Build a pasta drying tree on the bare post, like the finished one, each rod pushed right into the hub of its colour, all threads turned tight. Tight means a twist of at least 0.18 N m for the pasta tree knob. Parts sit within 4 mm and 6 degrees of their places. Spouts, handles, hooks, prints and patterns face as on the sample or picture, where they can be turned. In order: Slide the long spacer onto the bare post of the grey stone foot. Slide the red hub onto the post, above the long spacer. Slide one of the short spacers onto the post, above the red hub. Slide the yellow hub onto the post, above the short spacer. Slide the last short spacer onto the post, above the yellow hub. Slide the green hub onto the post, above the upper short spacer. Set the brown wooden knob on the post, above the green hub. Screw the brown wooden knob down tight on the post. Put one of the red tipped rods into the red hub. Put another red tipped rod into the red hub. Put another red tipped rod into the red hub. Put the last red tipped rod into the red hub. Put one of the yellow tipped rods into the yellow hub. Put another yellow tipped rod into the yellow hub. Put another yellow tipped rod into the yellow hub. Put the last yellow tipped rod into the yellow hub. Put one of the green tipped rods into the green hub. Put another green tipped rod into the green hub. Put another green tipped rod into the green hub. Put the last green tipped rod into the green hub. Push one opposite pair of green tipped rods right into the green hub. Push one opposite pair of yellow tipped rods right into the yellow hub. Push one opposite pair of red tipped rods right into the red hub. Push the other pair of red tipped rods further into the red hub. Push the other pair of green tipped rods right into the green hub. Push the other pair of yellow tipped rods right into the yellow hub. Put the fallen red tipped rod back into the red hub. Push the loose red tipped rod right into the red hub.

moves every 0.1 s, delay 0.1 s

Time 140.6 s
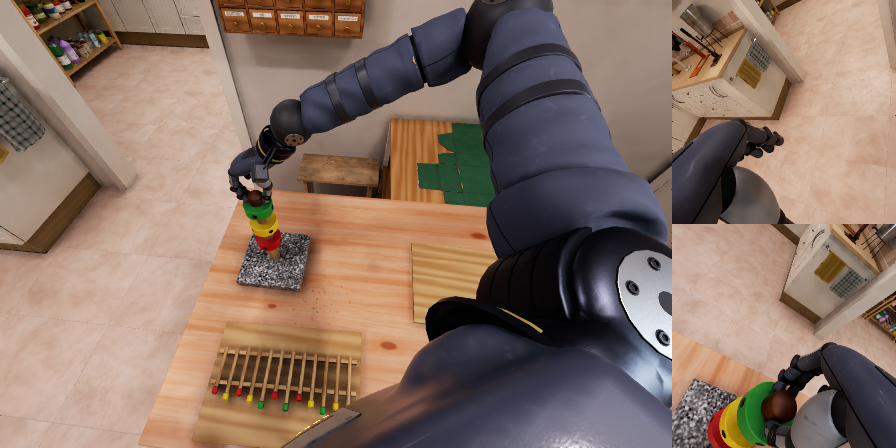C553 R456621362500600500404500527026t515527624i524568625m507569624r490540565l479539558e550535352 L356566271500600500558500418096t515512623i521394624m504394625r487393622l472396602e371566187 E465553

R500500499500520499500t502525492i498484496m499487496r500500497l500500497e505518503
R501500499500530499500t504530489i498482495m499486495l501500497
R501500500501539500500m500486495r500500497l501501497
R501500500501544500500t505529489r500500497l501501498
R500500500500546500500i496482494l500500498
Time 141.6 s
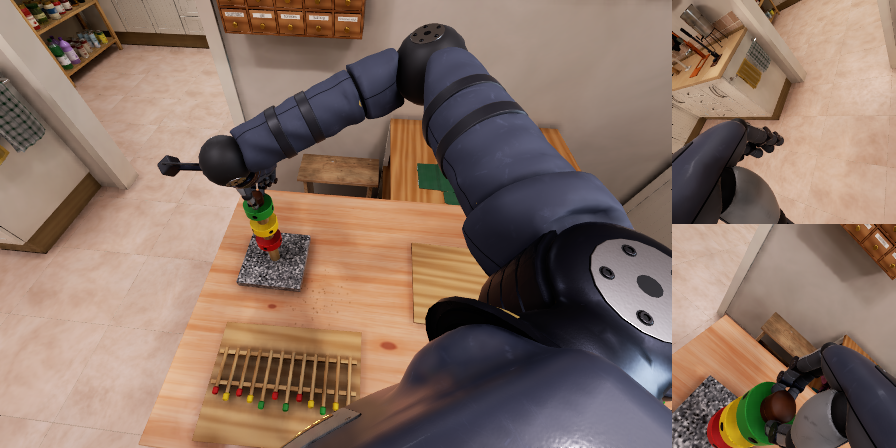C553 R456621362500600500509500600023t515528624i524566626m506566625r490541558l479540552e531547353 L356566271500600500558500418096t515512623i521394624m504394625r487393622l472396602e371566187 E465553

R501500500500546500500
R501500500500546499500r499501499l500501499
R501500500500546499500e469505489 Le500500499
R501500500500544500500e471492488
R501500500500539500500e477491489
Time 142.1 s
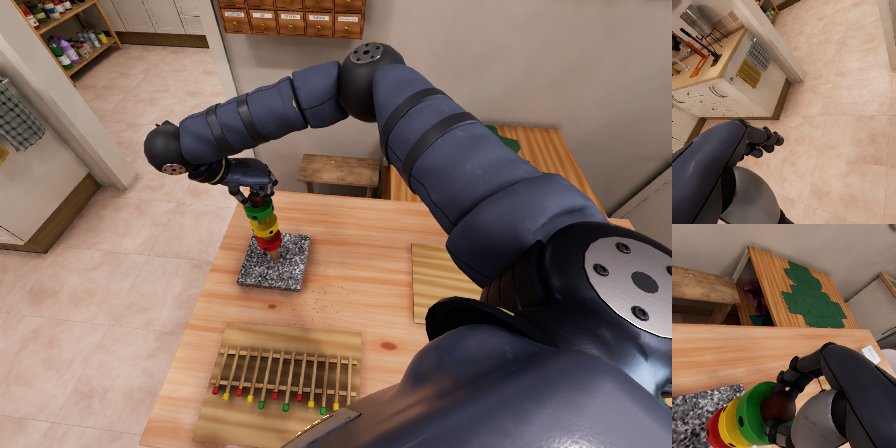C553 R456621361500600500577500564023t515528624i524566626m506565625r490542556l478542551e512550348 L356566271500600500558500418096t515512623i521394624m504394625r487393622l472396602e371566187 E465553

R501500500500530500500
R501500500500515500500
hold
R502500500500500500500
hold
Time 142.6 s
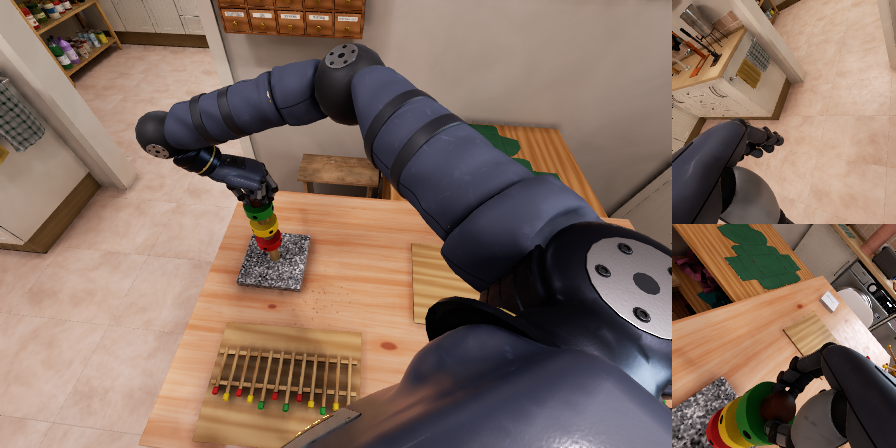C553 R455621362500600500597500524023t515527624i524566626m506565625r490542556l478542551e505549345 L356566271500600500558500418096t515512623i521394624m504394625r487393622l472396602e371566187 E465553

Rt502519494i498490497m500492497r500501500
R501499500t500503500i500498500m500499500r500501500
Rt500499500i500501500m500501500r500499500
R502498500t500498500i500503500m500503500r500499500
R502499500500495500500t500498500i500504500m500504500
R501500500500481500500t500495499i500506500m500506500r500500501l500499501
R501501501500468500500r500498503e512487505
